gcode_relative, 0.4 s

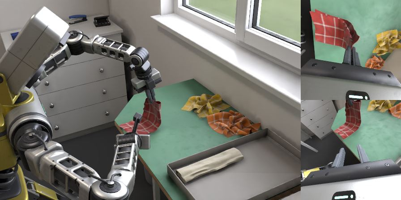R 398 -103 105, 43 73 -53, 86 -51 0, 38. L 554 91 130, 22 1 -98, 98 4 22, 3. Base. Camera 20 -1078 875, 35 79 -50, 90 -44 -5

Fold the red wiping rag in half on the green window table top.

T2 G91 G1 X-35.6 Y1.5 Z-6.9 A0.5 B-8.4 C0.0 S0.0
